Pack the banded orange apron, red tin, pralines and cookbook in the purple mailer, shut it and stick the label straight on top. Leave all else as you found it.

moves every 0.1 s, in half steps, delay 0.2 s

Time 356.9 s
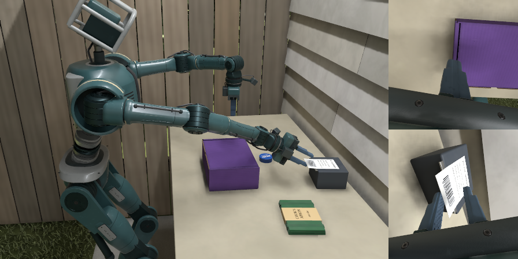C523 R607668563588547496547412498031e501609530 L539639616500600500490500401000e486593670

R500498500500502500468
hold
hold
hold
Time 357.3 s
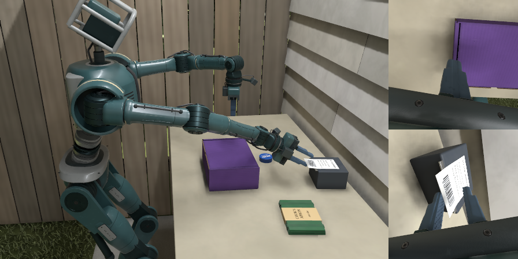C523 R607667563588547495547412498026e501609531 L539639616500600500490500401000e486593670

hold
hold
hold
hold
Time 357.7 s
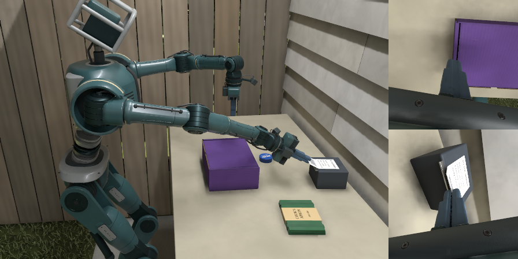C523 R607667563588547495547412498000e500609531 L539639616500600500490500401000e486593670

R477486499 L519486497498512501500
R452470497e504442444 L537474494498526501500
R432458493 L546466489500534500500
R428454494 L545468487502536499500
